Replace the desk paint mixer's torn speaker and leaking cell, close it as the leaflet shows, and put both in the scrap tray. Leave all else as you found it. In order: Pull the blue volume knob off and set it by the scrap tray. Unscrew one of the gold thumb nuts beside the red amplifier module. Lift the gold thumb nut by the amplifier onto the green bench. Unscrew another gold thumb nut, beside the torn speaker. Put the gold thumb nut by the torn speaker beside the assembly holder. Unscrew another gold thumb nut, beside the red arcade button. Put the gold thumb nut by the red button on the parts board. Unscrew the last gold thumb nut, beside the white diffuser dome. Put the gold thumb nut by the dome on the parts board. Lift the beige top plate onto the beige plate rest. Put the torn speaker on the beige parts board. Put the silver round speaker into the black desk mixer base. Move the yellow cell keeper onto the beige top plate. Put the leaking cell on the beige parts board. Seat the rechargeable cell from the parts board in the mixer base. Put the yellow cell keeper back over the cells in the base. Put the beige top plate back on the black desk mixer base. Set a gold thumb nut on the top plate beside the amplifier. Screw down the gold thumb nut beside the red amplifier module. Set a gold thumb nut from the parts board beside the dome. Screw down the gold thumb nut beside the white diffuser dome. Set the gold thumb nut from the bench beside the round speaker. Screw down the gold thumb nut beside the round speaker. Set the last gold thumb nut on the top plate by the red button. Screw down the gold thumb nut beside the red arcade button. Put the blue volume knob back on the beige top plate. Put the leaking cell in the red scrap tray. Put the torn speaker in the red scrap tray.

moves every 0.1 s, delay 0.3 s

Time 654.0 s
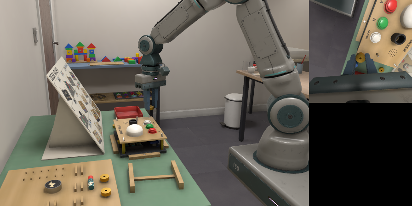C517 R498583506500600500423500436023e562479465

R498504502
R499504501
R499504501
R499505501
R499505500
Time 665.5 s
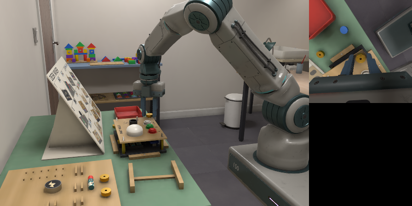C517 R497591507501600500599499484031e535495438

R500499500500438500500
R500500500500437500500
R501500500500437500500
R500500500500438500500e511493515
R500499500500438500500
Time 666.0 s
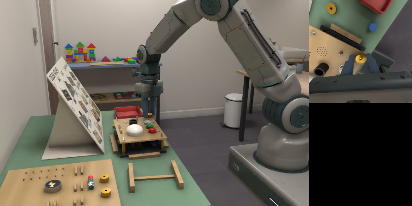C517 R497591507500600500557500582031e543488447

R500500500500438500500
R500500501500438500500
R500500500500437500500
R500499500500437500500e508497511
R500500500500446500469
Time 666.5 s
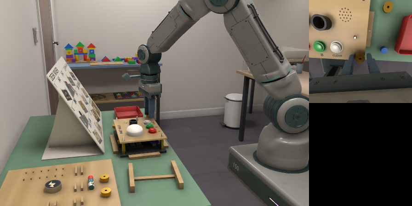C517 R497591507500600499451501587031e550484456

R500500499500488500500
R500500500500533500500
R500500500500557500500
R500500500500562500500
R499500500500563500500e489505484
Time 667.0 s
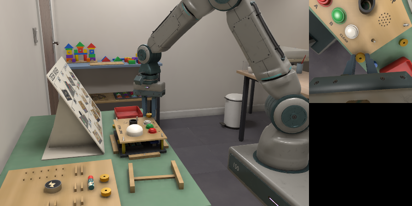C517 R497591507501600499408501538023e553483461

R499500500500563500500
R499500500500563500500
R500500500500563500500
R500500501500563500500e486509481
R500500501500562500500
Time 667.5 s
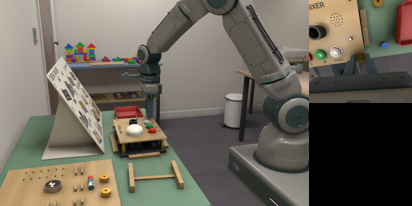C517 R497591507500600499493501600023e548485454

R500500501500562500500
R500500501500563500500
R501500501500563500500e483515479
R501500501500562500500
R501500500501562499500
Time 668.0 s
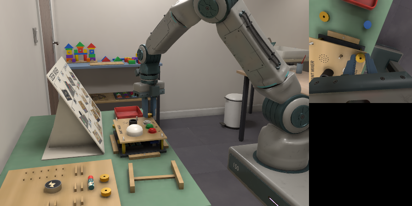C517 R497591507500600499587500549023e542489446

R500500500500563499500
R500500500500563500500e482522482
R500500500500562500500
R501500500500562499500
R501500500500563499500e484525485
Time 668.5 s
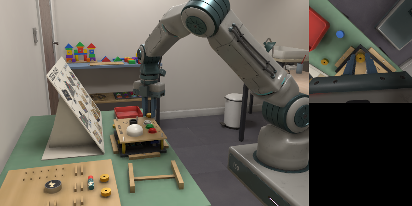C517 R497591507500600500582500442023e534497436

R501500500500563500500
R500500500500562500500
R500500500500562500500e485526489
R500500499500558499500
R500500499500538499500
